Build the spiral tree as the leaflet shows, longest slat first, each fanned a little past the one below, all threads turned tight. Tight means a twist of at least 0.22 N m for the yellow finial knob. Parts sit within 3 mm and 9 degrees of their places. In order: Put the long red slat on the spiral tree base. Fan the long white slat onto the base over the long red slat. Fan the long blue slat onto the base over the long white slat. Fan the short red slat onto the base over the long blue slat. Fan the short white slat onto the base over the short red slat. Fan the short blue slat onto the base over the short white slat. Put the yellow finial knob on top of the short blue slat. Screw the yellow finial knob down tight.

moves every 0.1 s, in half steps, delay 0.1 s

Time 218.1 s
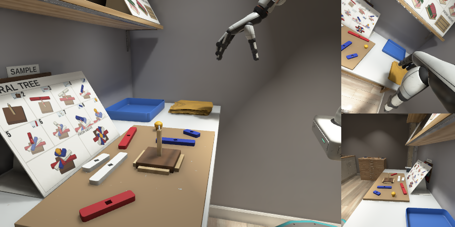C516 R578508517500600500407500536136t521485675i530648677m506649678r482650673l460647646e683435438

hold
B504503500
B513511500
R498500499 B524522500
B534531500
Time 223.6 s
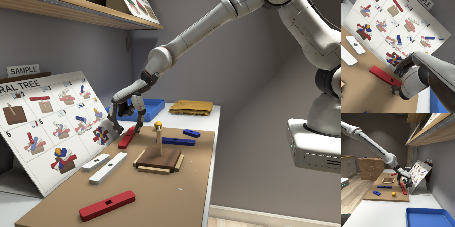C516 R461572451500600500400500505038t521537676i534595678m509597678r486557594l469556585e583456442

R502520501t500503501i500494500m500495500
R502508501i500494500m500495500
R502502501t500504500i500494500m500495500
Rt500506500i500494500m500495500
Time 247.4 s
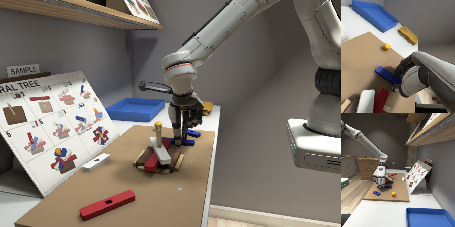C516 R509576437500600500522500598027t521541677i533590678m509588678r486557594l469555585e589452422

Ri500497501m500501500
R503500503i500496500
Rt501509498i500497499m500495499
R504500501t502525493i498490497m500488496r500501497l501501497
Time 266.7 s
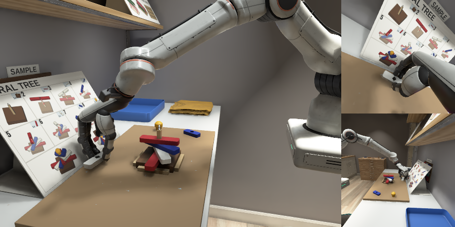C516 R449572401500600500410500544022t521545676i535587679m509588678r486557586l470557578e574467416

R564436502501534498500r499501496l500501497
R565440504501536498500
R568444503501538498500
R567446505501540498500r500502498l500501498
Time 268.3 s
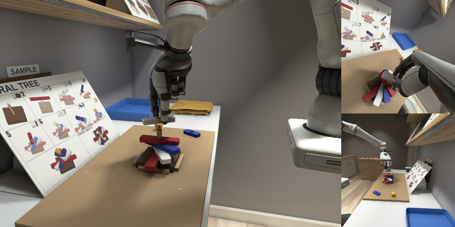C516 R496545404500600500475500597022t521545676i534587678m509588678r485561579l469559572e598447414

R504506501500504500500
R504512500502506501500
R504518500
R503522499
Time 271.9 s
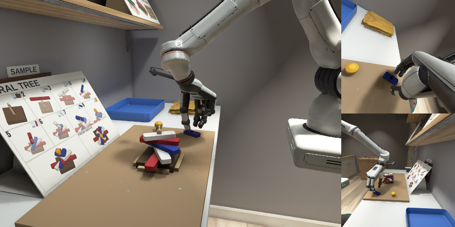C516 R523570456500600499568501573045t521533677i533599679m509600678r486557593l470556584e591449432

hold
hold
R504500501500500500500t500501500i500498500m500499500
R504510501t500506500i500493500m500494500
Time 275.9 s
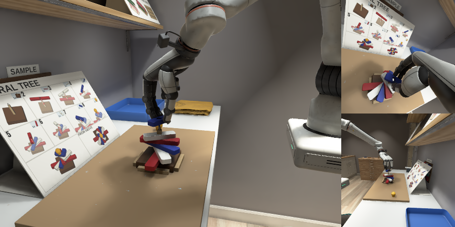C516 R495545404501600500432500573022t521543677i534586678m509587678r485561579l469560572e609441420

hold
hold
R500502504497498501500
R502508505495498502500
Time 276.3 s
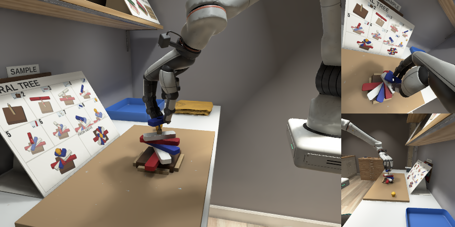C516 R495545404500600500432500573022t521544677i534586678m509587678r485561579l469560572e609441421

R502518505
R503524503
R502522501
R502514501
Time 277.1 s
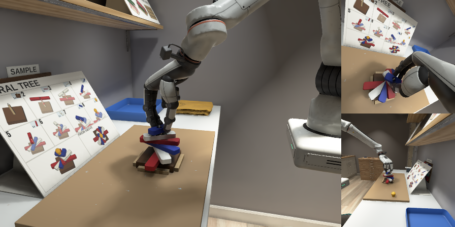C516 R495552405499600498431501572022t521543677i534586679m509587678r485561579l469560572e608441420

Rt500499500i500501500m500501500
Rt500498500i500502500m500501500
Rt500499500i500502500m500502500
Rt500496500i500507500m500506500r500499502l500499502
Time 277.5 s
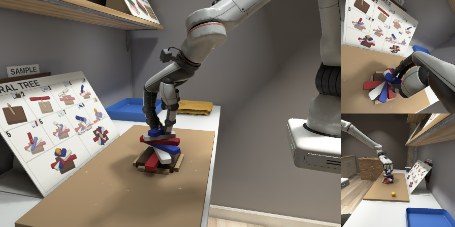C516 R495553405499600498431501572027t521540677i534588679m510589678r485561579l469560572e607442420

Rt500491500i500511500m500511500r500500505l500500504
Rt500493500m500508500r500498505l501498505
Rt500497500r500497509l502497508
hold
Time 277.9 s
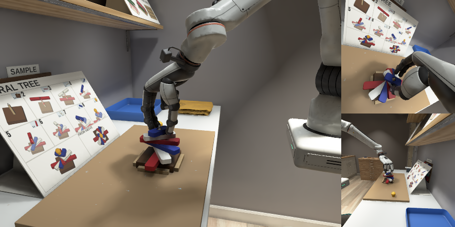C516 R495553405499600498431501572045t521533677i534599679m510599678r485560585l469558577e607442420

R503492503t501500500m499501500r500501505l501499505
R502470507503496499500r500500503
R499450523504490500500t500499500r500500503l500500502
R495442556502482501500r500499502
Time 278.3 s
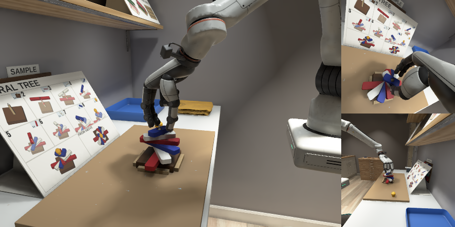C516 R495549406500600499429500570045t522533677i534599679m509600678r486558592l470556583e608441421

R495452588500478500500
R493472605498474499500
R491492608500472500500
R490504612499470502500
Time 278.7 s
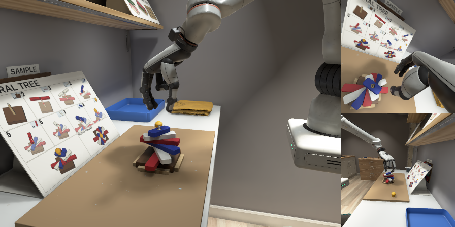C516 R493541425501600500418501557046t521533677i534599679m509600678r486558593l469556584e616438428

R492512607499472502500
R494516603499472502500
R493522598501472503500
R495524588501476503500
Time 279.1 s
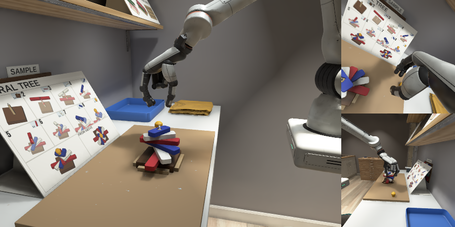C516 R491545447501600499407501537046t521533677i534600679m509600678r486558593l469556584e617437435

R496528580501480503500
R495534573501482503500
R496546565501482503500
R498556559500482500500
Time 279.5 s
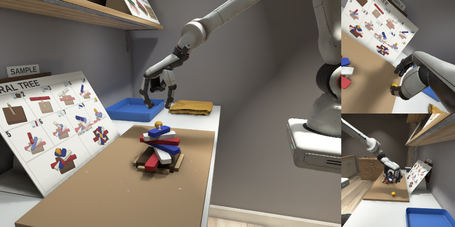C516 R490551464500600500402500521046t521533677i534600679m509600678r486558593l469556584e613439440

R499560547500486500500
R500558526501490503500
R503544510501492503500
R505522504
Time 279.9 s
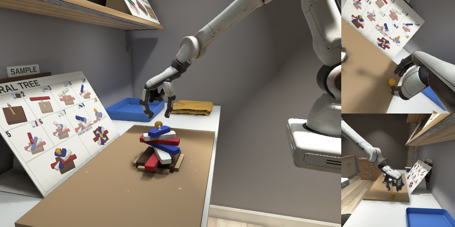C516 R489564472500600500401500511046t521533677i534600679m509600678r486558593l469556584e605442446

hold
hold
hold
R501498498
R501500498t500503500i500498500m500497500
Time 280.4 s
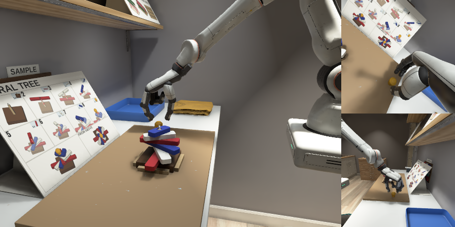C516 R489566472500600500401500510046t521533677i534600679m509600678r486558593l469556584e603443447

R502514501t500506499i500496499m500498499
R501528503t500503500m500498500
R501532503t500505500i500494500m500495500
R501526503m500496500
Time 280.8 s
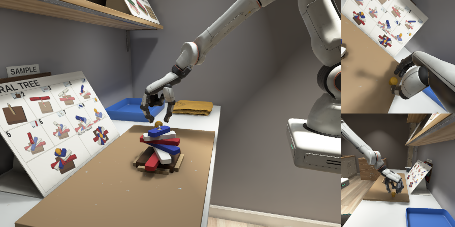C516 R489569473500600500401500510039t521537676i534596678m509598677r486558593l469556584e601444447

R502516501t500505500i500495500m500495500
R503506499t500505500i500494500m500496500
Rt500505500i500494500m500496500
Rt500499500i500499500m500495500
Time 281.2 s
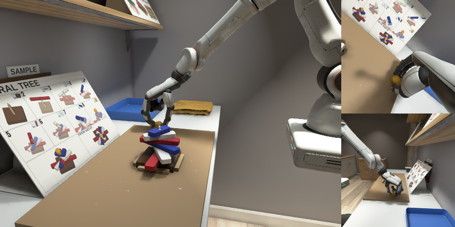C516 R489573473500600500401500510029t521541677i534591678m509592678r486558593l469556584e599446448

Rm500496500
Rm500496500
Rt500505499i500496499m501500500
R502498501t501512498i499493499m500498499r500500498l501500498
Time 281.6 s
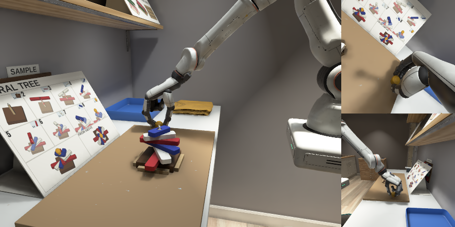C516 R489573473500600500401500510028t521539677i534590678m508587678r486558593l469556584e599446448

R503496499t501516496i499492498m500496498r500500496l501501496
R503480486r500500496
R504460467500498500500i499492498m500494498r500500496l501501496
R505444438500496500500t502514497i498491498r500500496l501501497
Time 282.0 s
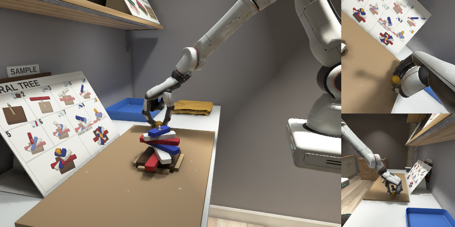C516 R489572471500600500401500510024t521543677i534589679m509588678r486558590l470557581e600445448

R508442410500494500500t502516496i498490497m500493497r500501496l501501497
R510444392501492498500t502518496i498489497m499492497r500501496l500501497
R509448390501490498500t502519495r500501496l500501497
R509450390498490499500r500501496l500501497
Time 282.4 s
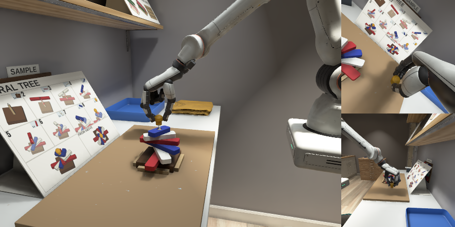C516 R490560454500600500400500506024t521542677i534588679m509587678r486558585l470558577e609440440

R511452386498490499500i498489496r500501496l500501497
R511454386498490499500
R508454387498490499500r499502498l500500498
R508456387498492499500
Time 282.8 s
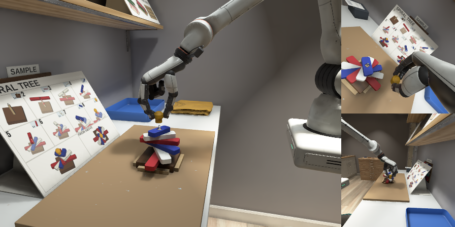C516 R492550430500600501400500499024t521543677i534588678m508587678r486559580l469559573e616437434

R509462390498492499500
R508474409
R507486438498496499500
R504494469
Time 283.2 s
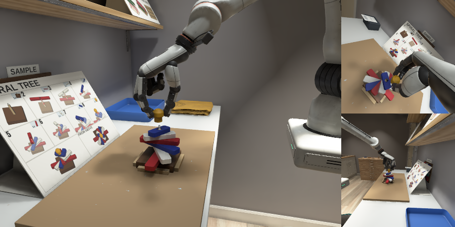C516 R493542407500600501400500494024t521543677i534588678m508587678r485561580l469559572e619437430

R503498493
Rt502516496i498490497m500494498
Rt502513496i498491497m500496498r500501499
R501498503498500499500
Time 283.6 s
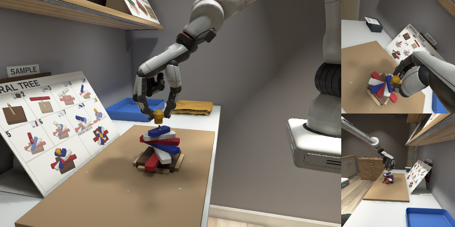C516 R493542403500600501400500493024t521543677i534588678m508587678r485561580l469559572e619437429

R503502503t502513497i499491498
R505506504
R506508502
R504506501
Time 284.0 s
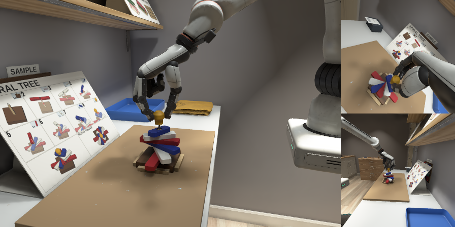C516 R493543403500600500400500493024t521542677i534588679m508587677r486561579l469559572e618437429

R502506501
R502506501
R502506501
R503504503
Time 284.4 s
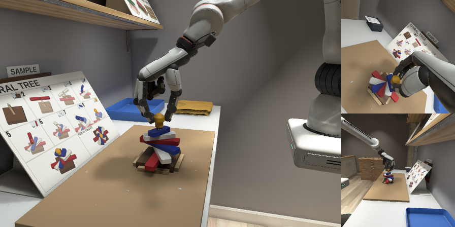C516 R493545403500600500400500493024t521542677i535588679m508587677r486561579l469559572e618437429

R503504503
hold
R502500501
Rt502514496i498492497
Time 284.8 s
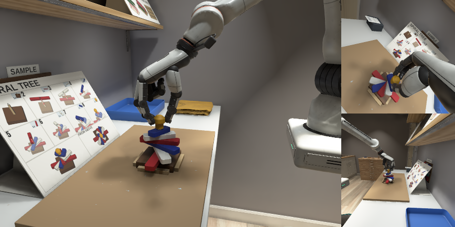C516 R493546403500600500400500493024t521542677i534588678m508586677r486561579l469559572e617437429

Rt502515496i498491497
Rt502517496m501495499
Rt502514497i498492498m500494498r500500501l500500501
Rt500501499i501501499m498501499r500499502l500499502
Rt500495500i503504500m497504500r500499503l501499503
Rt497496500i504503500m499505500r500499503l501499503
Rt494498500i506499500m504506500r500500503
Rt491501500i507495500m507505500r500500502l501500502
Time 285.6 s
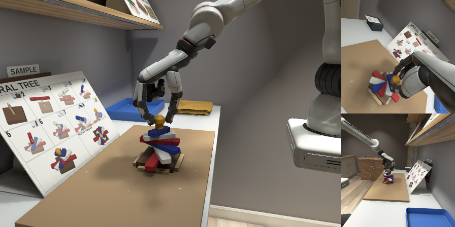C516 R493546403500600500400500493031t520538677i537591678m506589677r486560582l469558575e617437429

Rt491502500i506494500m508504500r500500502
Rt496505500i502494500m505500500l500500502
Rt502512499i497492499m502494499r500499502
Rt507518497i494490498m500489498
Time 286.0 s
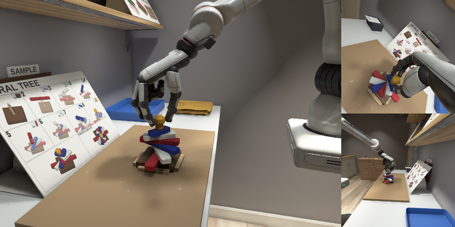C516 R493546403500600500400500493028t510540677i544585678m515594677r486560585l469558577e617437429

Rt511516497i494492498m498488497
Ri495493498
Rt511515497i494494498m497490497r500500501l501499501
Rt511515496i494495497m496490497
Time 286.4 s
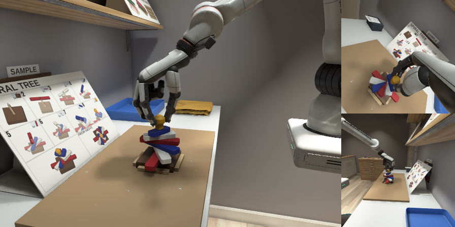C516 R493546403500600500400500493021t513544677i541582678m515589677r486559586l469558578e617437429

Rt511516496i492495497m494489497
Rt512517495i492494497m494489497
Rt511518495i492493497m494488497
Rt510518495i493492497m496488497
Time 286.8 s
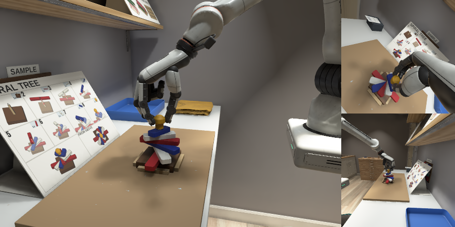C516 R493546403500600500400500493024t520542678i535587679m510586677r486559587l469557579e617437429

Rt507519495i494491497m497489497
Rt503501499i496500499m497499500
Rt501498500i499502500m496502501
Rt501496500i500504500m495504501
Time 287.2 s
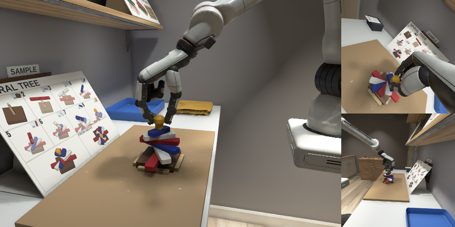C516 R493546403500600500400500493022t529542678i528591679m504579676r486559587l469557579e617437429

Rt499497500i503503500m497505501
Rt493497500i508500500m503507500
Rt486499500i513495500m510510500
Rt483502500i513491500m514509500
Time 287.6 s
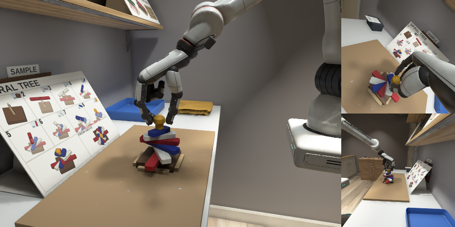C516 R493546403500600500400500493031t527538677i531594679m501586677r486559587l469557579e617437429

Rt488504499i508491499m511505499
Rt497510499i501491499m506497499
Rt504516497i495490498m502491498
Rt507519497i493490498m499489498
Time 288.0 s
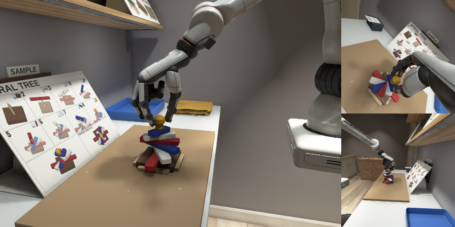C516 R493546403500600500400500493025t511542677i544584678m515593677r486559587l469557579e617437429

Rt510515497i495493498m498490497
Rt511515497i495494498m497490497
Rt511515497i494494498m496490497
Rt511515496i493495497m494489497
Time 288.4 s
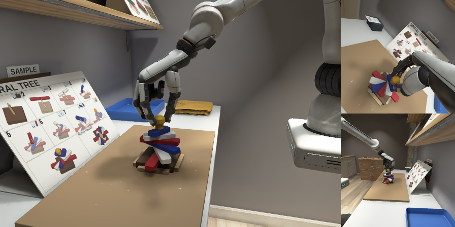C516 R493546403500600500400500493021t514544677i541583679m516589677r486559587l469557579e617437429

Rt512516495i492495497m494489497
Rt512517495i492494497m494488497
Rt510518495i492493497m495488497
Rt508519495i494492497m496489497
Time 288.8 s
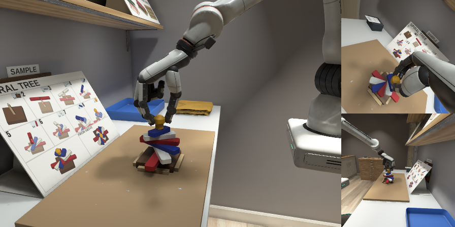C516 R493546403500600500400500493024t522542677i534588679m509585677r486559587l469557579e617437429

Rt506519495i495491497m498490497
Rt502500500i498501500m497501501
Rt501496500i500504500m495504501
R502500501i502504500m496505501
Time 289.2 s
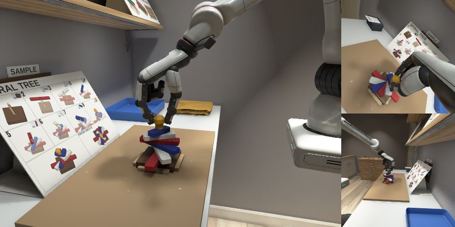C516 R493546403500600500400500493022t530542677i527591679m503579676r486559587l469557579e617437429

Rt495497499i506501499m501507500
Rt488498500i511497500m508509500
Rt483501500i514492500m513510500
Rt485502500i512491500m512507500
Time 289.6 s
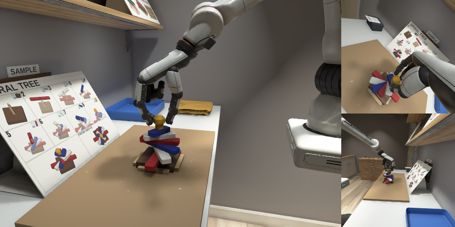C516 R493546403500600500400500493031t524538677i534593678m503588677r486559587l469557579e617437429

Rt493507499i504491499m508500499
Rt502514498i497491498m503493498
Rt507519497i493490498m500489498
Rt510515497m498489497
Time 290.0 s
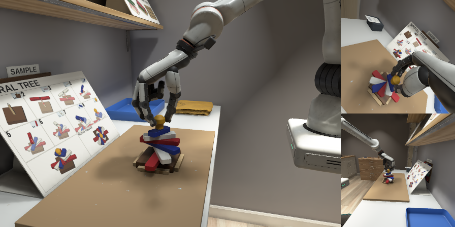C516 R493546403500600500400500493022t511543677i543582678m516591676r486559587l469557579e617437429

Rt510514497i495493498
Rt511515497i494494498m496490497
Rt511515496i493495497m495490497
Rt512516496i492495497m494489497
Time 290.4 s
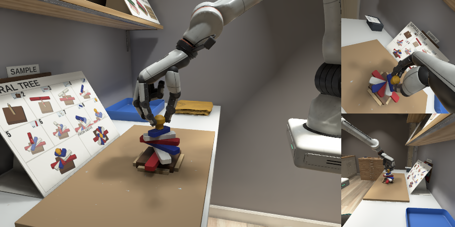C516 R493546403500600500400500493021t514543677i541583679m515589677r486559587l469557579e617437429

Rt512517495i492494497m494489497
Rt511518495i492493497m495488497
Rt510519495i493492497m496488497
Ri494491497m497489497
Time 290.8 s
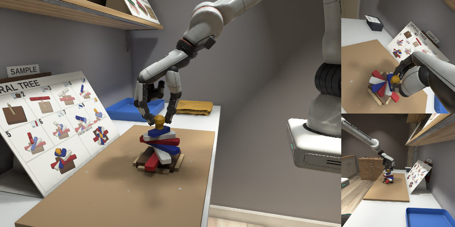C516 R493546403500600500400500493023t524542678i533589679m508584677r486559587l469557579e617437429

Rt503501499i497500499m497499500
Rt501498500i500503500m496503501
Rt501496500i501504500m495505501
Rt498497500i504502500m498506501
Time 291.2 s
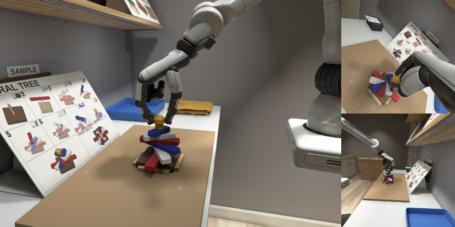C516 R493546403500600500400500493024t529541677i527592679m503580676r486559587l469557579e617437429

Rt491497500i509499500m504508500
Rt484500500i513494500m511509500
Rt483502500i513491500m514508500
Rt490505499i507491499m510504499
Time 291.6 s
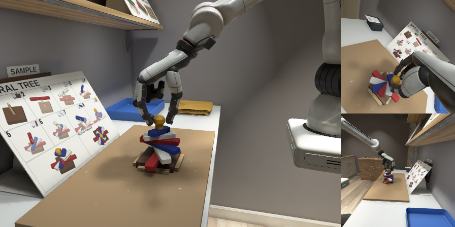C516 R493546403500600500400500493032t521537678i537592679m505590677r486559587l469557579e617437429

Rt499511499i500491499m505496499
Rt505517497i494490498m501490498
Rt507518497i493490498m499489498
Rt510515497i495493498m498490497
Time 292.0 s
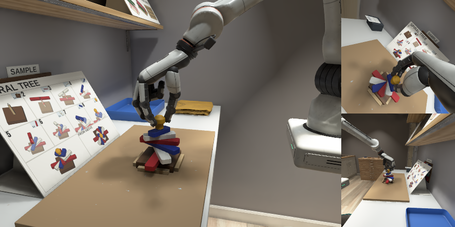C516 R493546403500600500400500493021t512544677i543582678m516590677r486559587l469557579e617437429

Rt511515497i495494498m497490497
Rt512515496i494495497m495490497
Rt512516496i493495497m494490497
Rt512516495i492494497m494489497
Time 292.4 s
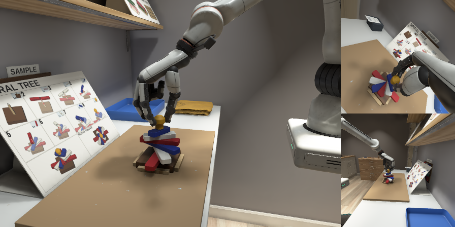C516 R493546403500600500400500493022t515543678i540584679m515588677r486559587l469557579e617437429

Rt511517495i492494497m494488497
Rt510518495i492493497m495488497
Rt508519495i493492497m497489497
Rm499491497
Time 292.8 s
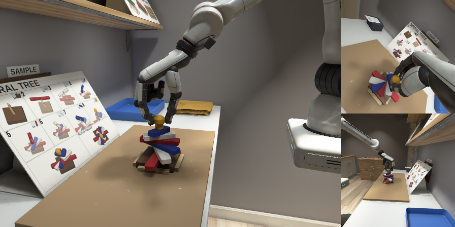C516 R493546403500600500400500493023t526542677i531590679m506582676r486559587l469557579e617437429

Rt502499500i498502500m496501501
Rt501496500i501504500m495504501
Rt499496500i502504500m496506501
Rt494497499i507501499m502508500
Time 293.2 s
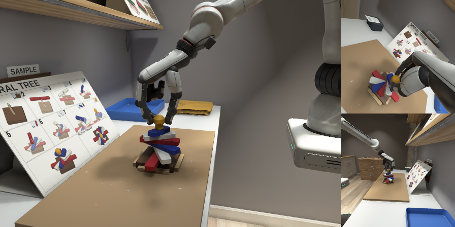C516 R493546403500600500400500493025t530540678i527592679m502581677r486559587l469557579e617437429

Rt486499499i512496499m509510500
Rt483501500i514491500m513509500
Rt486503500i510491500m512506500
Rt495508499i502491499m507499499
